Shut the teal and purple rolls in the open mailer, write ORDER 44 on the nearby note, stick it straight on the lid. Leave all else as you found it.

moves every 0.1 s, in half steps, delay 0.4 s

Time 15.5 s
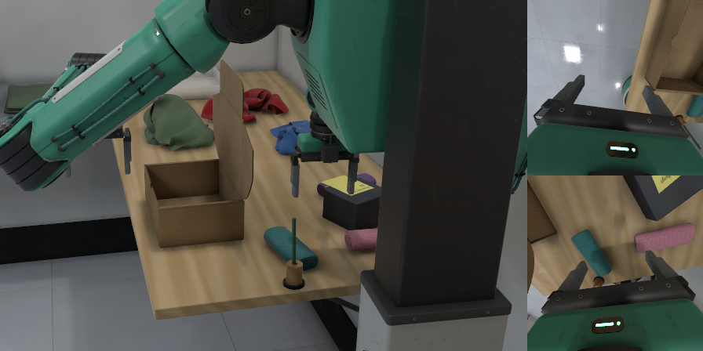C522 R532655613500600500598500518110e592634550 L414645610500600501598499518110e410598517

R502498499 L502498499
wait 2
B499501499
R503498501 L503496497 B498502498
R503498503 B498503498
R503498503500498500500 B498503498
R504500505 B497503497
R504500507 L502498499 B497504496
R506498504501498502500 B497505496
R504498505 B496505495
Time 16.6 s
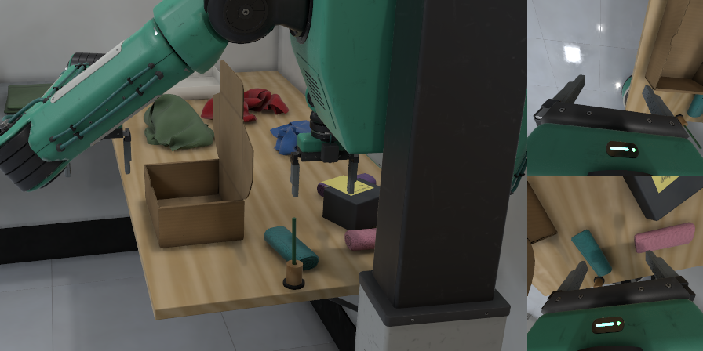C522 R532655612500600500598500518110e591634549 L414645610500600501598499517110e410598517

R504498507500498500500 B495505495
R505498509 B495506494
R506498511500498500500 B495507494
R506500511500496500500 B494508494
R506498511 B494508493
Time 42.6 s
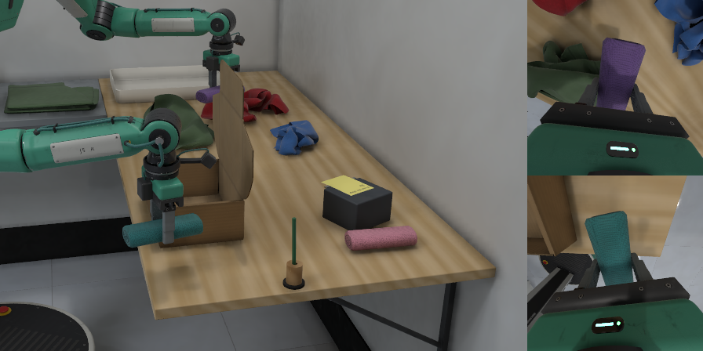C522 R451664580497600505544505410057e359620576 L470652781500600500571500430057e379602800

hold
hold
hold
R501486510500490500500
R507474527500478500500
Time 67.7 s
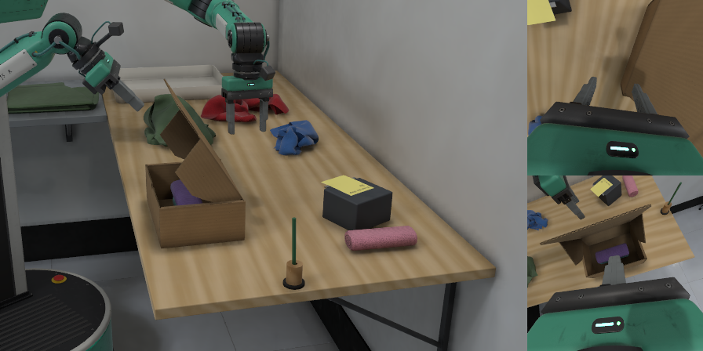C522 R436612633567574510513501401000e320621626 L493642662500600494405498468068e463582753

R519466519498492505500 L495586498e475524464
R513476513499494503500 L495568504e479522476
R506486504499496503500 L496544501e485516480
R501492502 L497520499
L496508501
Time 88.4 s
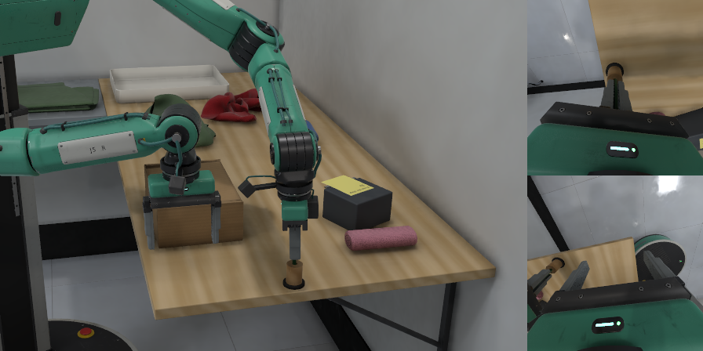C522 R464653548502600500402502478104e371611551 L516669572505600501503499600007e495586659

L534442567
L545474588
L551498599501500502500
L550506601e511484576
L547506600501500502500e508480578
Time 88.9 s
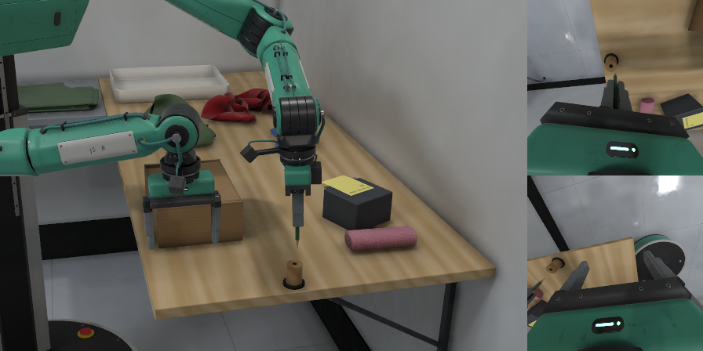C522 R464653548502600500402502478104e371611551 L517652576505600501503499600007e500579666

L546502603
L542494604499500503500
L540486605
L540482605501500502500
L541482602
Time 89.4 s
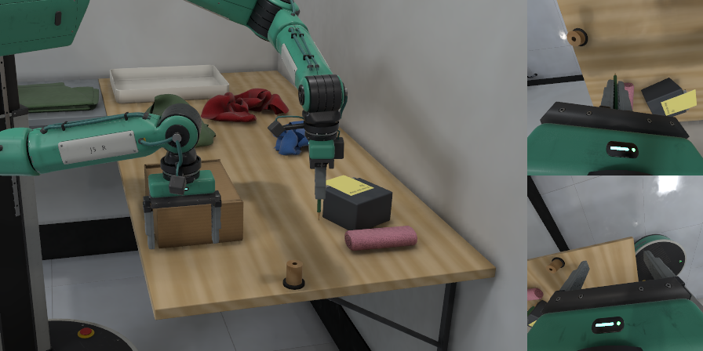C522 R464653548502600500402502478104e371611551 L531651603503600501503499600007e504573692

L543488601501500502500
L545494601
L546504598
L545512588501498502500
L535512564
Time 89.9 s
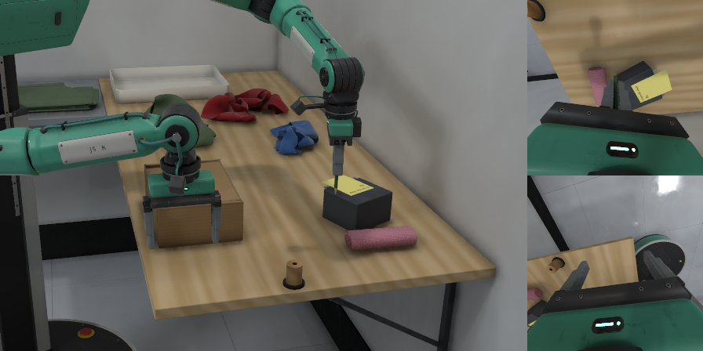C522 R464653549502600500402502478104e371611551 L542648630502600501503499600007e502566712

L521508542500500500500
L509502520
L501498510
hold
hold
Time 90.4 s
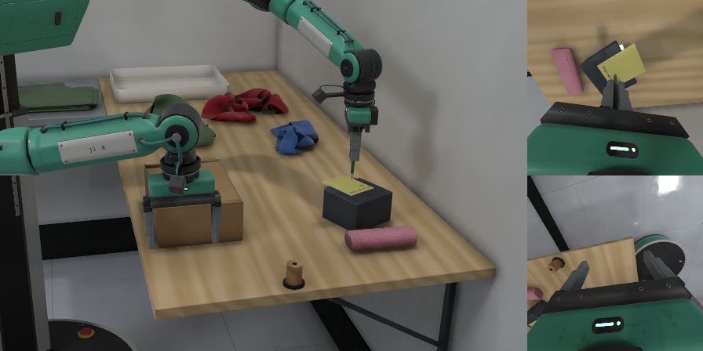C522 R464653549502600500402502478104e370611551 L553650651500600500503500600007e500563721

L497498499
hold
hold
hold
L496500501
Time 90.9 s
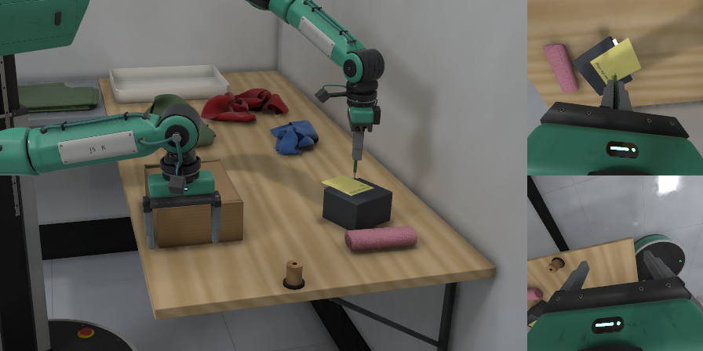C522 R464653548502600500402502478104e370611551 L554650654500600500503500600007e499563722

L496504499e502502493
L495508498e503500490
L494506496
L495504498
hold
L496500501
hold
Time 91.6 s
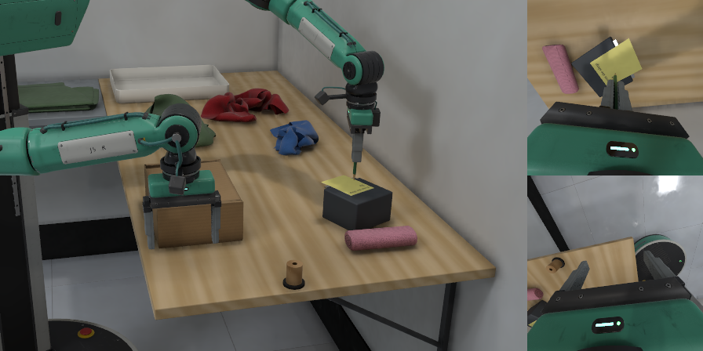C522 R464653548502600500402502478104e370611551 L554652653500600500503500600007e500563721

hold
L498498501
L498500501
hold
L497500499
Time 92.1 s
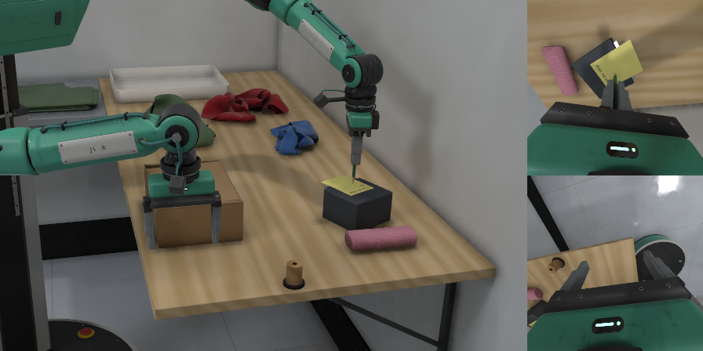C522 R464653548502600500402502478104e370611551 L554653653500600500503500600007e500563721

hold
L498496501
hold
hold
L496498499
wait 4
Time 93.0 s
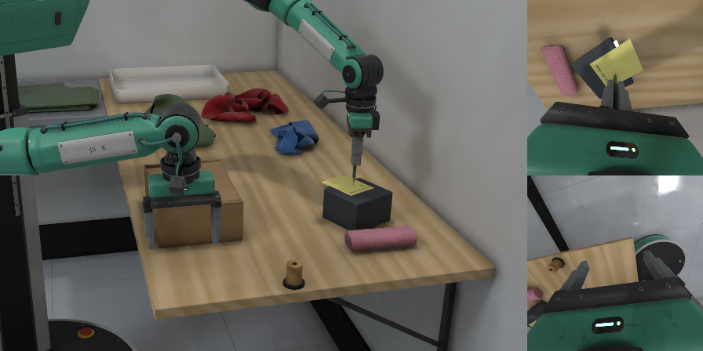C522 R464653548502600500402502478104e370611551 L554653653500600500503500600007e500563721

L497500499
L497500499498500501500
hold
L498500501
L499500503
L499500504
L496500506
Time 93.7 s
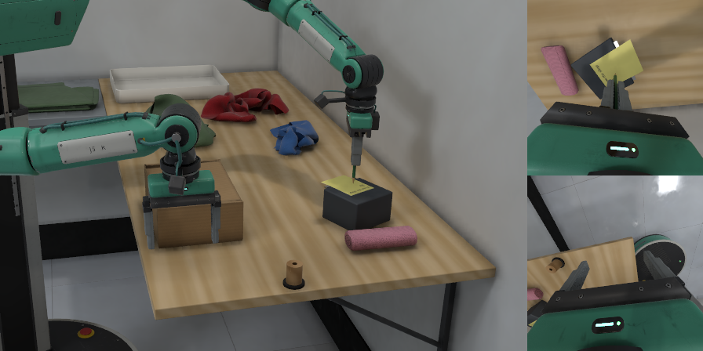C522 R464653548502600500402502478104e371611551 L554653653500600500503500600007e500564721

hold
L494500506
hold
L494502506
hold
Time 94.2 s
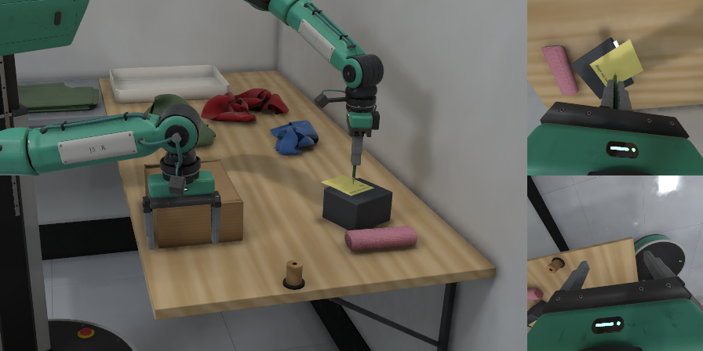C522 R464653548502600500402502478104e371611551 L554653654500600499503501600007e499563721

L494500506
L492500507
L491500505
L492502501
L491502499
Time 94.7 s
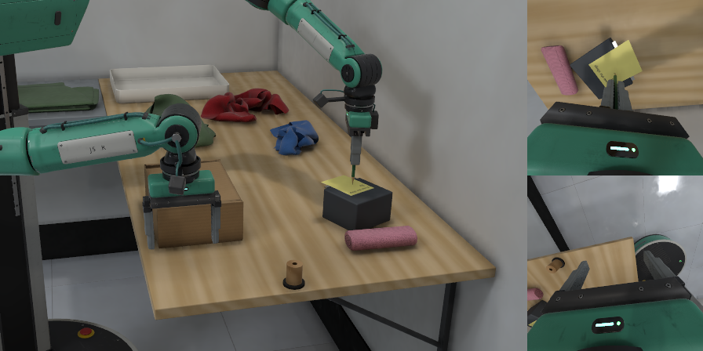C522 R464653548502600500402502478104e371611551 L553653654500600499503501600007e499563722

L492500496
L494500496
L498500494
L498500494
L500500494
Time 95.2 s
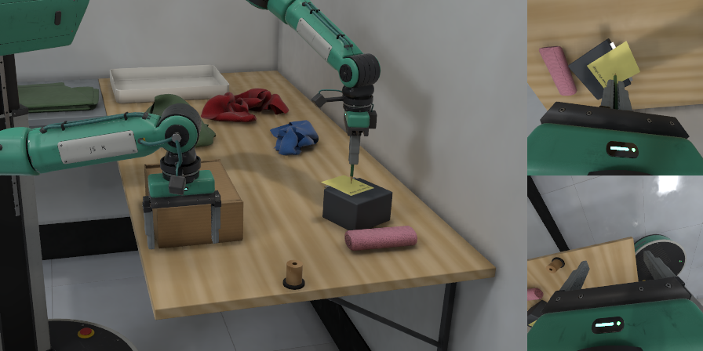C522 R464653549502600500402502478104e371611551 L552653655500600500503500600007e499563723

L500500494
L502500493
hold
L501498496
L501498496
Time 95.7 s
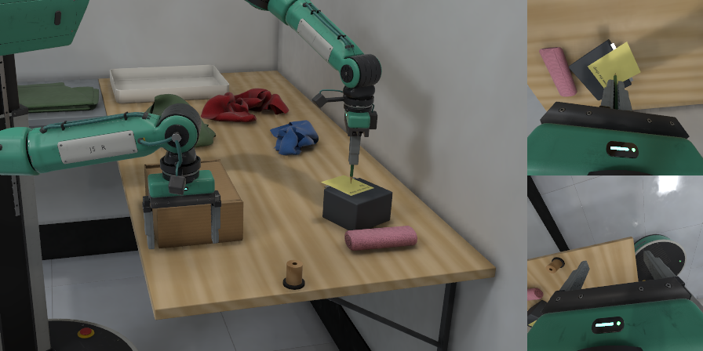C522 R464653549502600500402502478104e371611551 L553653654499600500503500600007e499563722

L502498495
hold
L500500500
L501500504
hold
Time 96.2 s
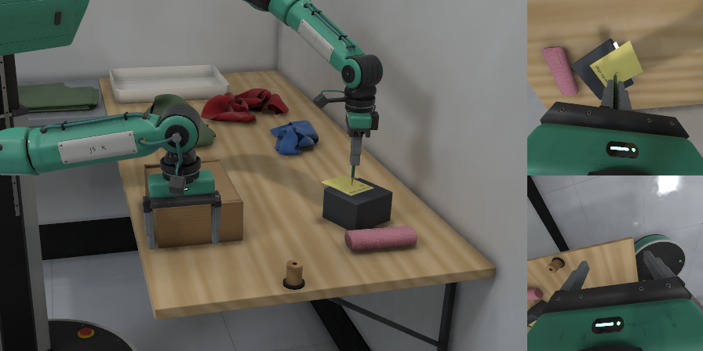C522 R464653548502600500402502478104e371611551 L553653653499600500503500600007e499564721

hold
hold
L498494501
L496492501
L489492504
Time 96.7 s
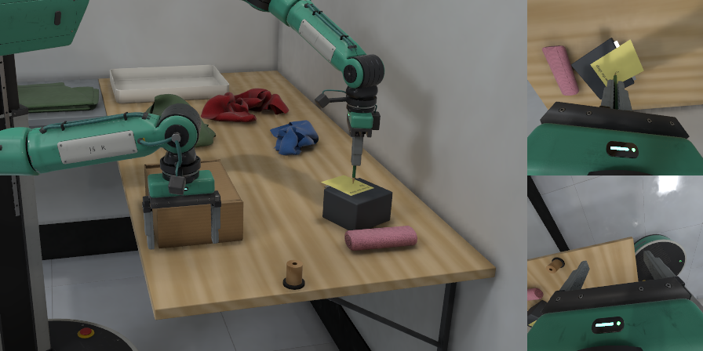C522 R464653548502600500402502478104e371611551 L554653653499600499503501600007e499564721

L484494508
L486500507
L492504503
hold
L498500501
hold
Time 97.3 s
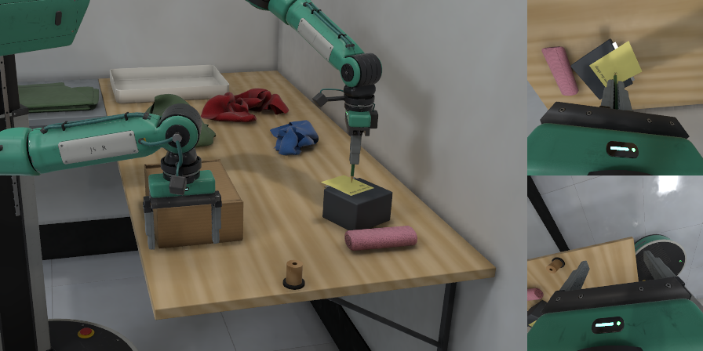C522 R464653548502600500402502478104e370611551 L552653654500600500503500600007e499563723

hold
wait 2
L499500498
L501500496
L502500493
L502500493
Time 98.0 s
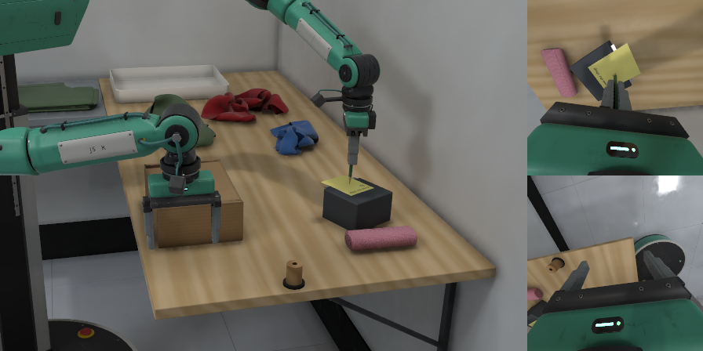C522 R464653548502600500402502478104e371611551 L552653655500600499503501600007e499563723

L501500496
L501500496
L501500496
L501500496
L501500496
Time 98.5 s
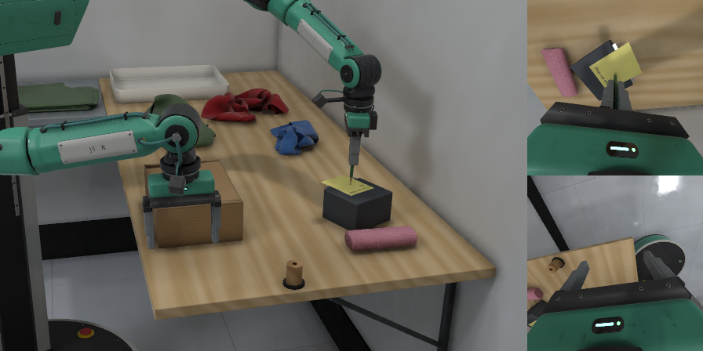C522 R464653549502600500402502478104e371611551 L552653654499600500503500600007e499564722

hold
L497498499
L496498499
L494500500
L493500498
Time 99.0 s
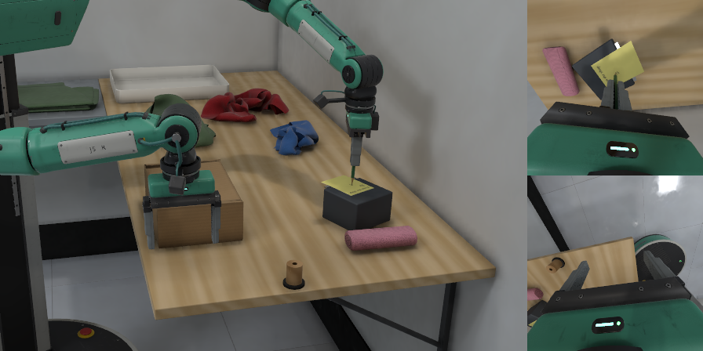C522 R464653549502600500402502478104e371611551 L553653653500600500503500600007e499564721

L493500498
L492500501
hold
L493500504
L493500504
L494500506
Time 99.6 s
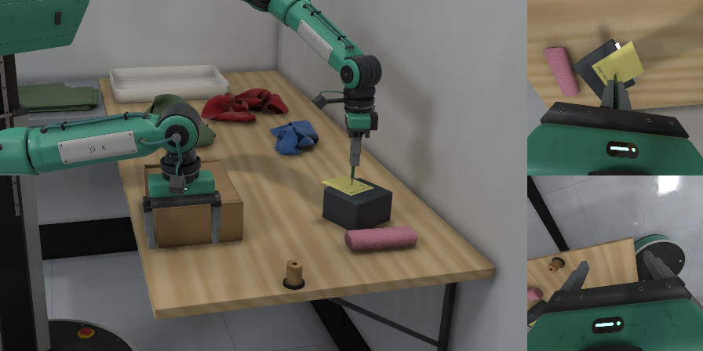C522 R464653548502600500402502478104e370611551 L553653652500600500503500600007e499564721

L496500506
L498500507
hold
L500500506
hold
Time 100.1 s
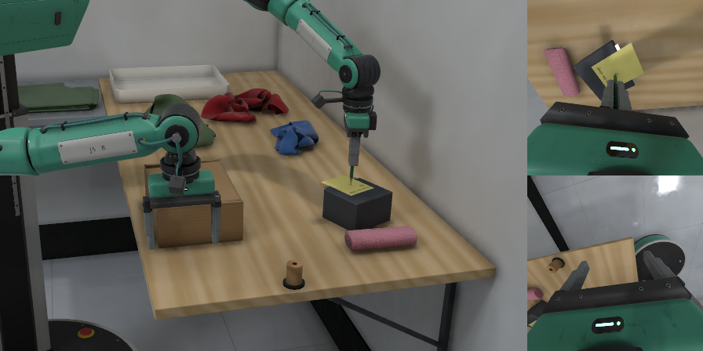C522 R464653548502600500402502478104e370611551 L552653653500600499503501600007e499563722

L501500504
L498500501
hold
L494500500
L492500503
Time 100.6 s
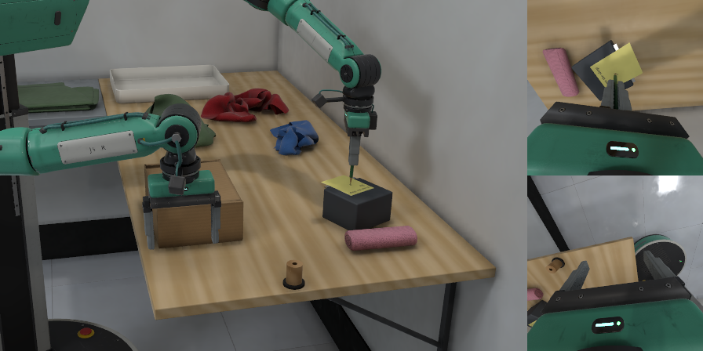C522 R464653548502600500402502478104e371611551 L552653654500600499503501600007e499564722

L491500503
L489500504
L491500503
hold
hold
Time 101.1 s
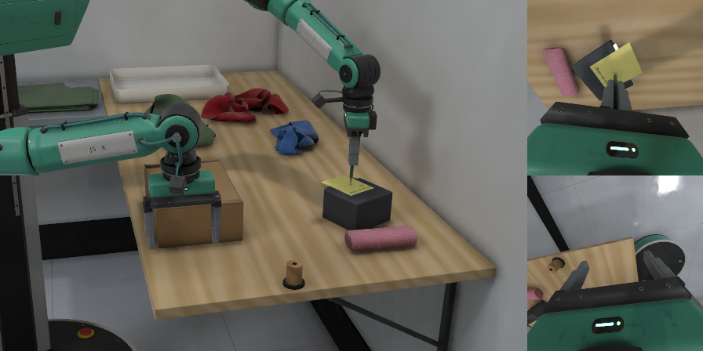C522 R464653549502600500402502478104e371611551 L552653654500600499503501600007e499563722

L498494501
L499492498
L503492490
L504494486
L502500489
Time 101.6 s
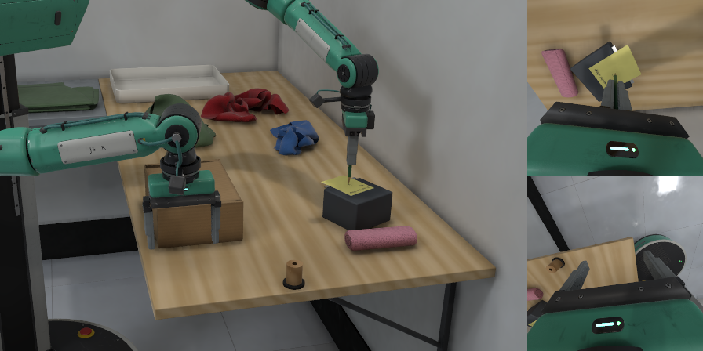C522 R464653548502600500402502478104e371611551 L551653654500600499503501600007e499563723

L501504496
hold
hold
L496500501
hold
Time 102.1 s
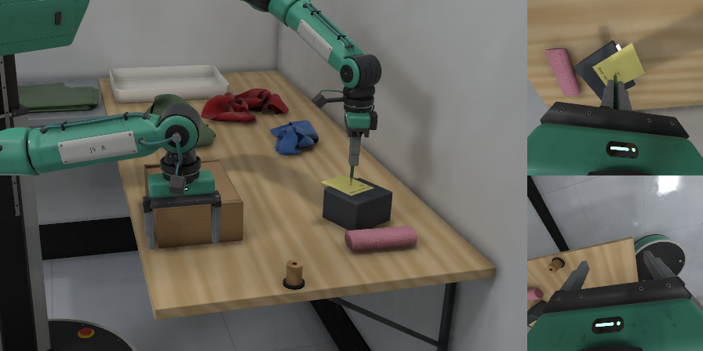C522 R464653548502600500402502478104e370611551 L552653652500600500503500600007e499564721

hold
L495500504
L494500506
L492500507
L492500507
L494500506
L494500506
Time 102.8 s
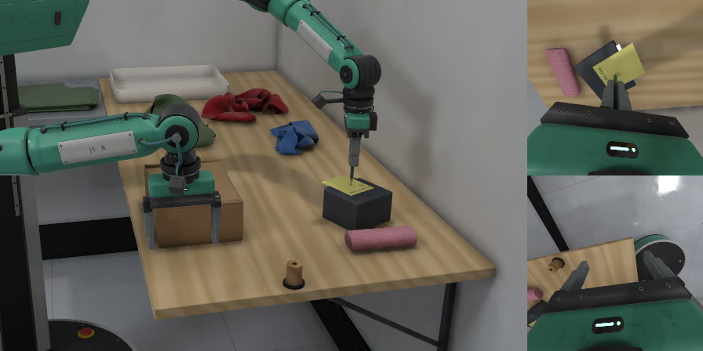C522 R464653548502600500402502478104e371611551 L552653652500600499503501600007e499564721

L494500506
hold
L495500504
hold
hold
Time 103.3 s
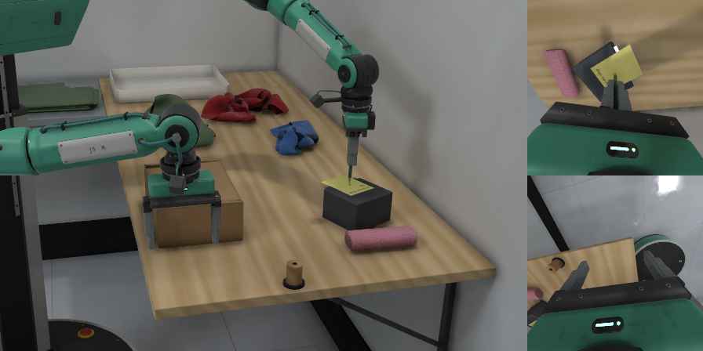C522 R464653548502600500402502478104e371611551 L551653653500600499503501600007e499563723

L496500499
L495500498
L492500496
L494500496
L496500495
L498500494
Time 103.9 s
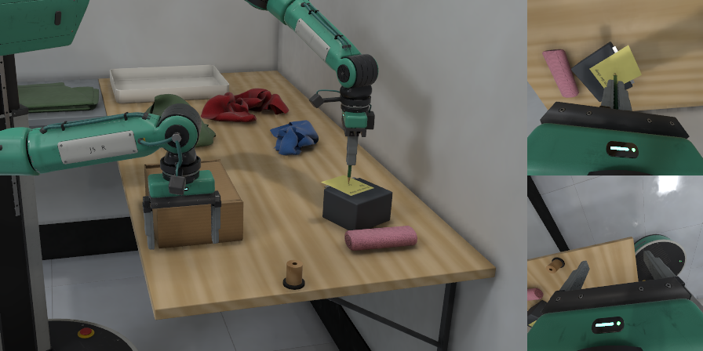C522 R464653548502600500402502478104e371611551 L551653654500600500503500600007e499563723

L497500492
hold
L500498494
hold
L501498496
